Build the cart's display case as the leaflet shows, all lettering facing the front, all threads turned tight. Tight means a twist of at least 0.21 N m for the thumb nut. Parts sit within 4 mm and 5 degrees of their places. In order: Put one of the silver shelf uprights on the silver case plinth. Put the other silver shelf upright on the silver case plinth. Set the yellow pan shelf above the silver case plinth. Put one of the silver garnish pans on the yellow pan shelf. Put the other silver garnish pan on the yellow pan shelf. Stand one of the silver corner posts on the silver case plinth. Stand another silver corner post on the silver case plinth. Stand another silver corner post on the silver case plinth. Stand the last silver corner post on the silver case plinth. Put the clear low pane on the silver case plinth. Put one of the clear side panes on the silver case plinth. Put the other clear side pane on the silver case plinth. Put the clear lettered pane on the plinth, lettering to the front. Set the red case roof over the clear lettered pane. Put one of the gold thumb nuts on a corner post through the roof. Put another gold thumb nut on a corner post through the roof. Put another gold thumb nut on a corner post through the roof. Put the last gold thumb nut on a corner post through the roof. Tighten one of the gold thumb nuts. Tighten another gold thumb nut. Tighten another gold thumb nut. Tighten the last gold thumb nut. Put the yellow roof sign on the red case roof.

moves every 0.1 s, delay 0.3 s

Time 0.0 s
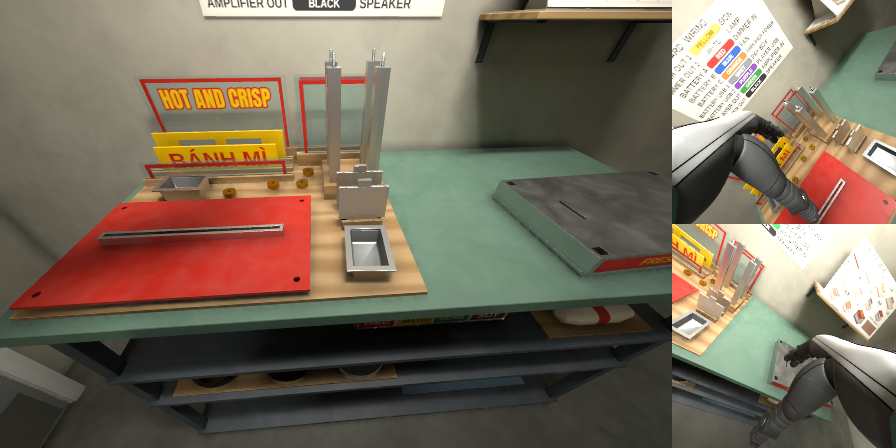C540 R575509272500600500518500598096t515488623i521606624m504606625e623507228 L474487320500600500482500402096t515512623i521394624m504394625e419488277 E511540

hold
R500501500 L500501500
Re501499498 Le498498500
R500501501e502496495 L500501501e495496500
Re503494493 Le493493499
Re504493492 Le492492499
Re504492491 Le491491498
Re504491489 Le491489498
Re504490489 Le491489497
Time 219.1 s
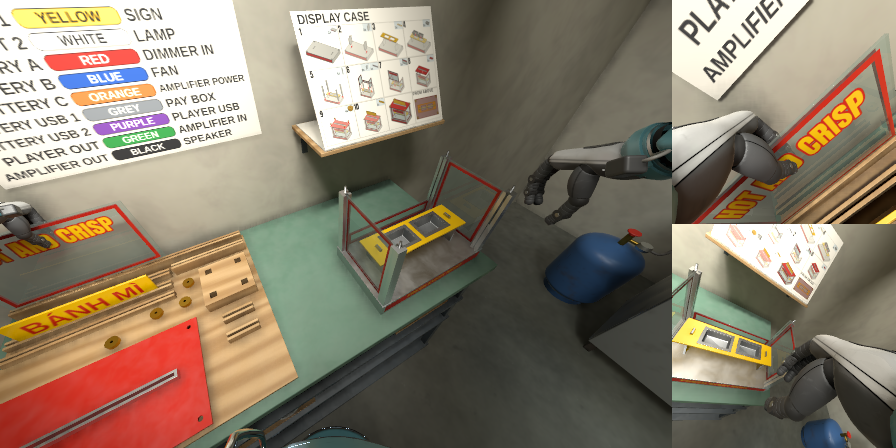C545 R590570328500600500499500600036t515521624i521572625m504572626e634546249 L330605338499600500550501413000t515461624i521448626m504447625e370545252 E500545

L514467490
L512474492
L509482495
L506488497
L503493498
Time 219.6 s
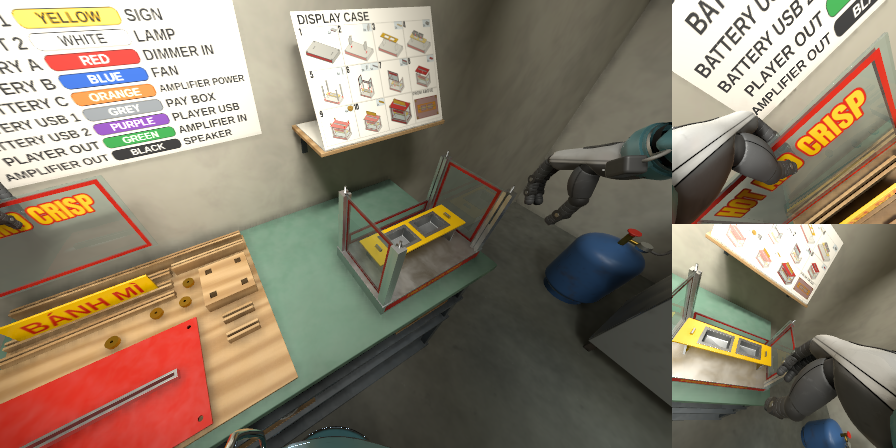C545 R590570328500600500499500600036t515521624i521572625m504572626e634546250 L338585333500600501550501413000t515461624i521448626m504446625e367541241 E500545

hold
hold
hold
hold
B500499500
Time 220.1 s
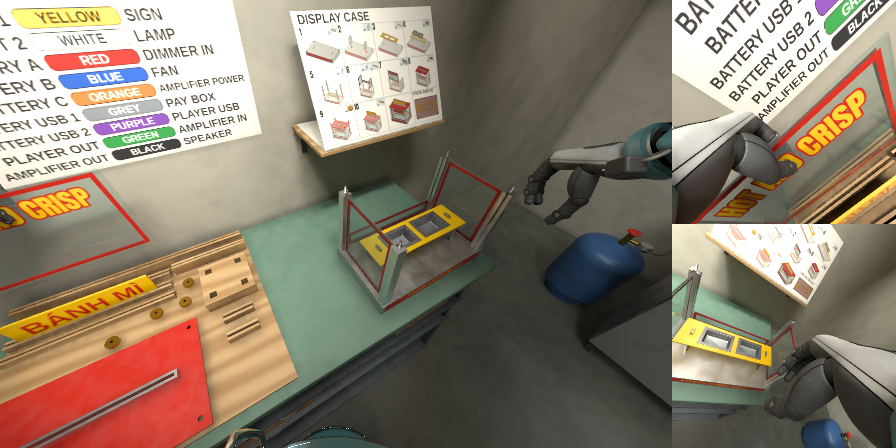C545 R590570328500600500499500600036t515521624i521572625m504572626e634546249 L340581332500600500550500413000t515461624i521448626m504446625e366540239 E500545

B499493500
B498482500
L503497499500500501500 B497468501
B495457501
B494448501
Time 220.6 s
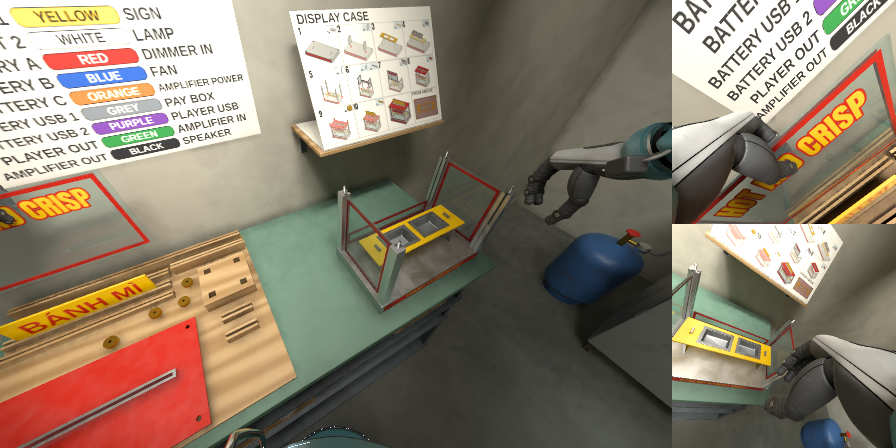C545 R590570328500600500499500600036t515521624i521572625m504572626e634546249 L340581332500600500550500413000t515461624i521448626m504446625e366540239 E500545

B493443501
B493440501
B493440501
B494444501
B495450501
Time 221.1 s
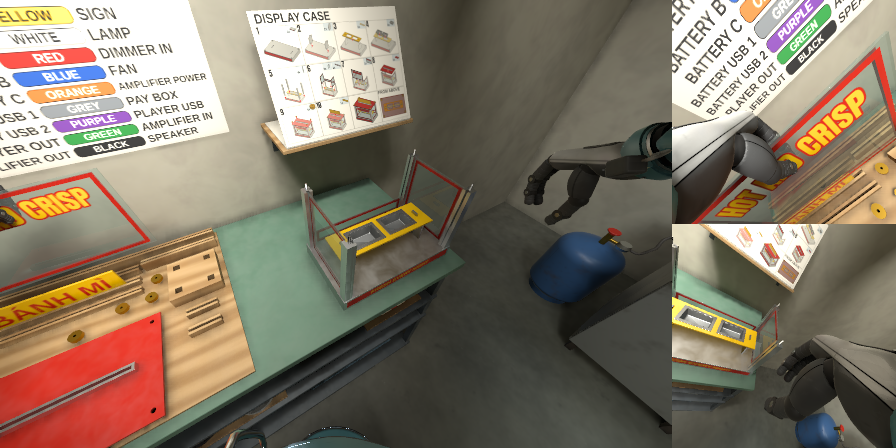C545 R590570328500600500499500600036t515521624i521572625m504572626e631546250 L340581332499600500550500413000t515461624i521448626m504446625e363540240 E500545

B495458501
B496469501
Lt501484495i499512496m501506497 B498481500
hold
hold
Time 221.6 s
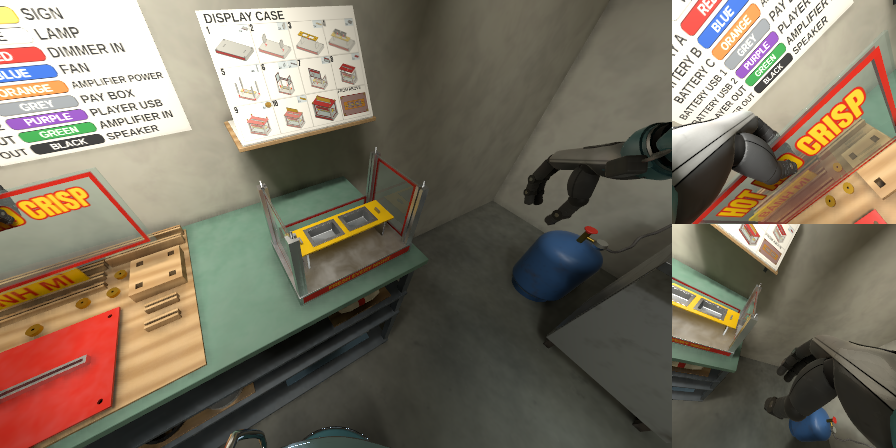C545 R590571328500600500499500600036t515521624i521572625m504572626e632546250 L340581331499600500550501413000t515461624i521448626m504446625e364540239 E500545

hold
hold
hold
hold
Lt502482494
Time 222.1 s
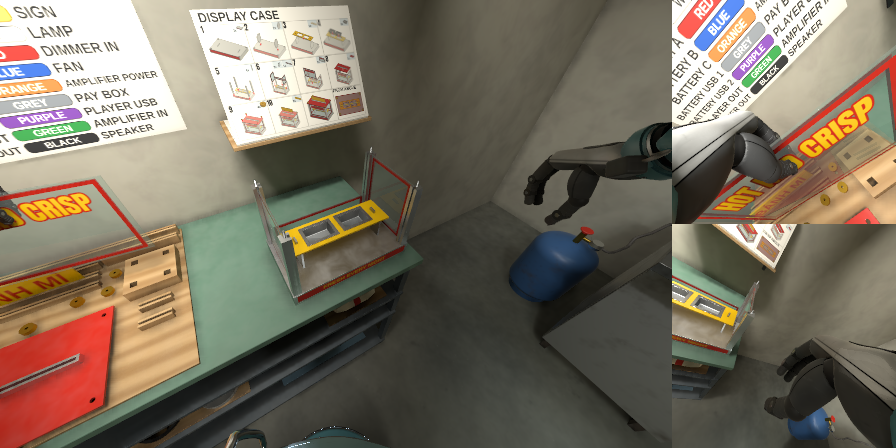C545 R590570328500600500499500600036t515521624i521572625m504572626e635546249 L340581332499600500550500413000t514462625i522449626m504446625e367540239 E500545

hold
hold
L503497500
L516491505
L531483509
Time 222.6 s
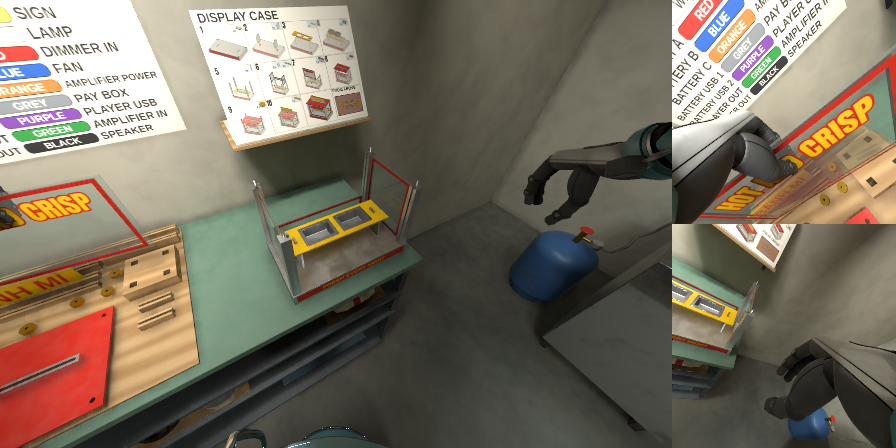C545 R590570328500600500499500600036t515521624i521572625m504572626e634546249 L340581332499600500550500413000t515461625i522448626m504446625e367540239 E500545

L543477512500501500500
L549475513500501499500
L550474513
L550475513
L550476512500501500500
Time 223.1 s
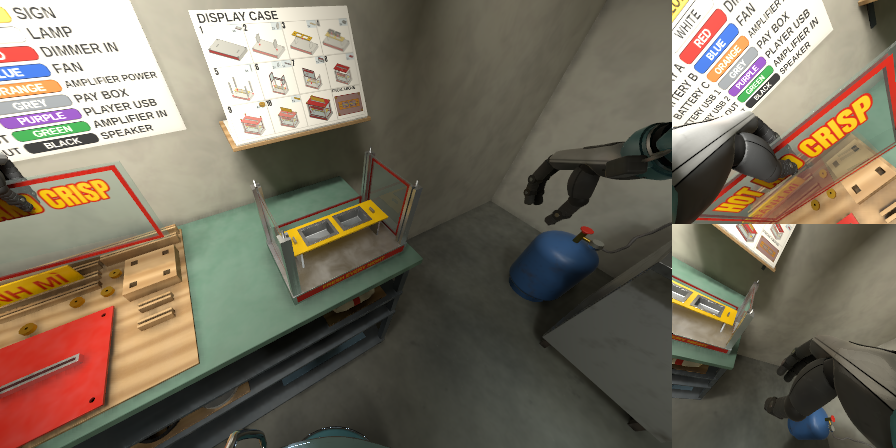C545 R590570328500600500499500600036t515521624i521572625m504572626e634546250 L354574336499600500549501413000t515461625i522448626m504446625e367539241 E500545

L551476511e509488522
L551477510e511484524
L551477510
L552478510
L553479509
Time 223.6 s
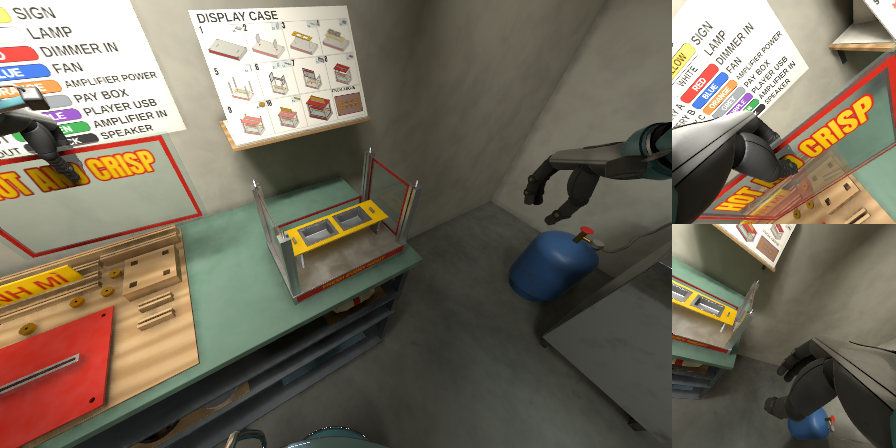C545 R590570328500600500499500600036t515521624i521572625m504572626e634546250 L381561342500600501549501413000t515461625i522448626m504446625e370535252 E500545

L553481508t503483493
L553482508
L554484508e526482527
L555487508
L555489507
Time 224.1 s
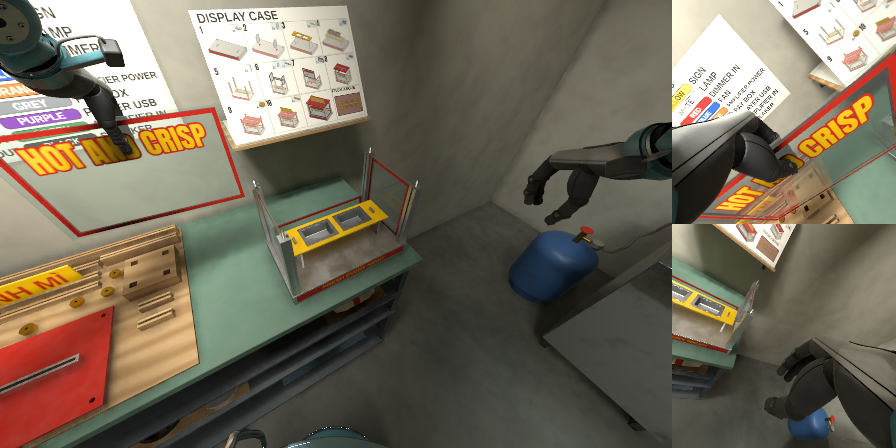C545 R590570328500600500499500600036t515521624i521572625m504572626e634546250 L409551348500600500549500413000t515461625i522448626m504446625e379527268 E500545

L555491507
L555493506
L556494505e540487522
L556494505e542489520
L556495505e545490518
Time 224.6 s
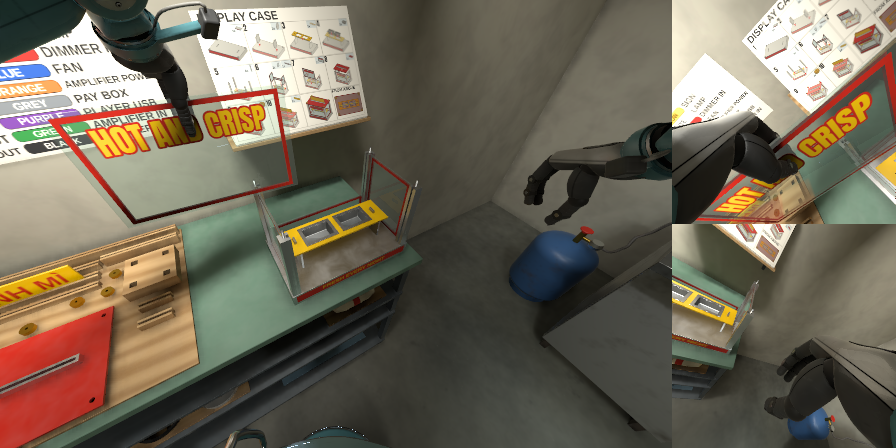C545 R590570328500600500499500600036t515521624i521572625m504572626e634546250 L438545352500600500549500413000t515461625i522448626m504446625e395519283 E500545

L556497504e546492515
L556497503e548493512
L556498502e551495510
L556499501e552498507
L555499500e552499503
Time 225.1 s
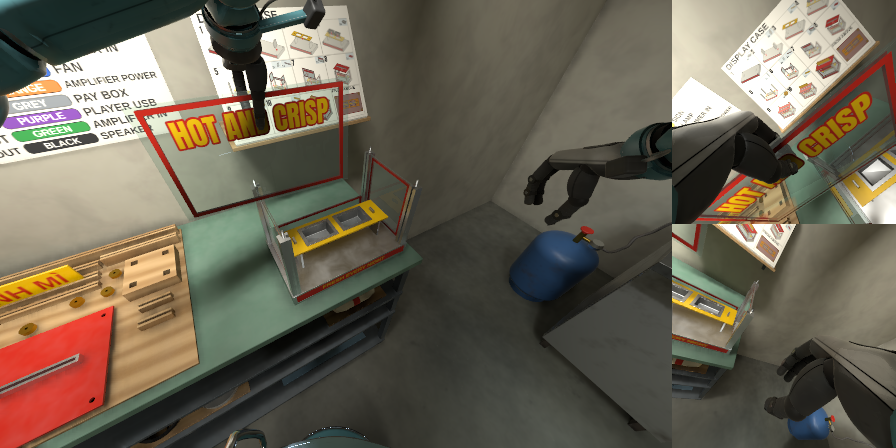C545 R590570328500600500499500600036t515521624i521572625m504572626e634546249 L469543355500600500549500413000t515461625i522448626m504446625e418514294 E500545

L552500499501499499500e551498499
L546501498e546494494
L540501498e540495491
L532501498501500499500e532499492
L524501498501500498500e522501494
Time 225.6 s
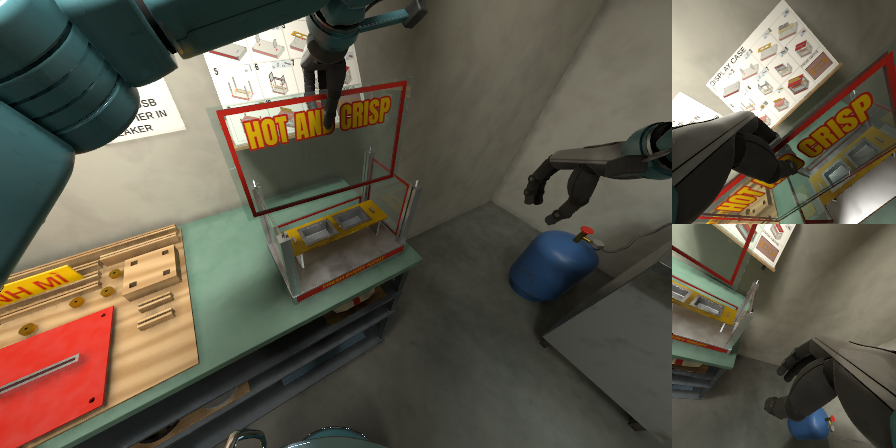C545 R590570328500600500499500600036t515521624i521572625m504572626e634546250 L498544356500600500549500413000t515461625i522448626m504446625e446512297 E500545

L516500498
L509499499501500499500
L505499499
hold
hold
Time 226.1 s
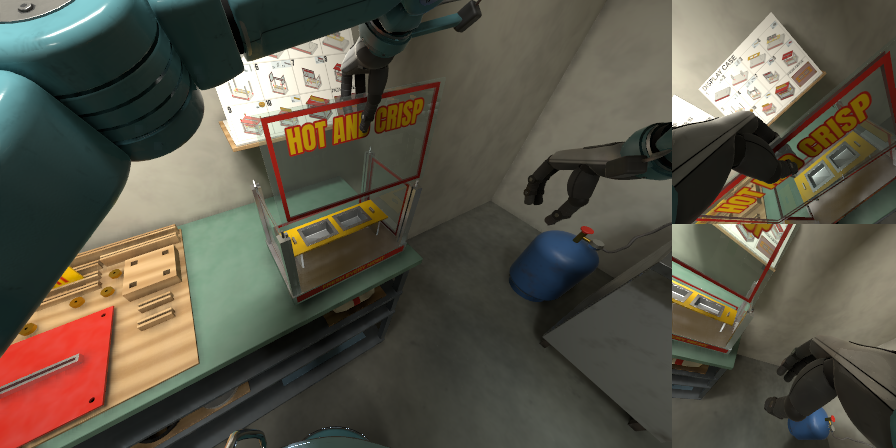C545 R590570328500600500499500600036t515521624i521572625m504572626e634546249 L512545355502600501550500413000t515461625i522448626m504446625e462512293 E500545

hold
hold
hold
hold
L499499499
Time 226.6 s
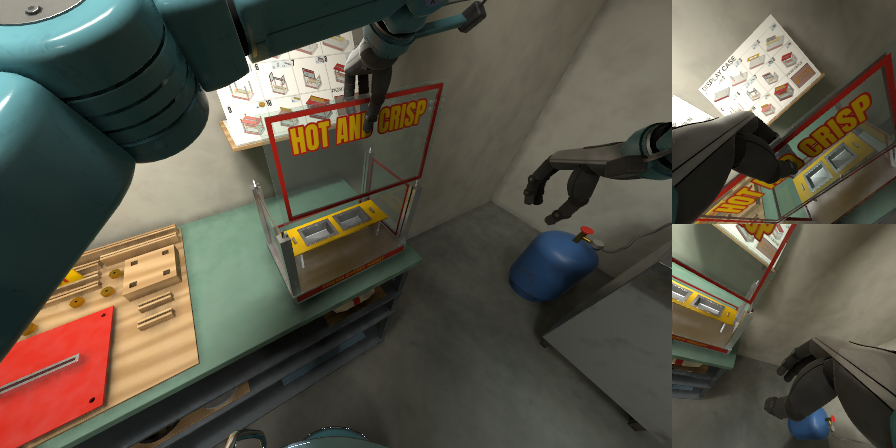C545 R590570328500600500499500600036t515521624i521572625m504572626e634546249 L512545355503600502550500413000t515461625i522448626m504446625e463512293 E500545

L498499499
hold
hold
hold
L500499500500499500500
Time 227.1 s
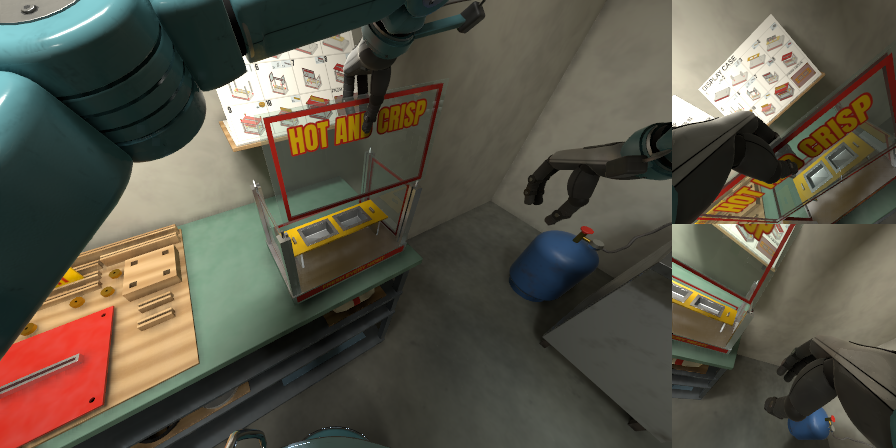C545 R590570328500600500499500600036t515521624i521572625m504572626e634546249 L512545355503600502550500413000t515461625i522448626m504446625e462512293 E500545

hold
L499500501500498500500
L499501501500497500500
L499501501500497500500
L499500501500497500500
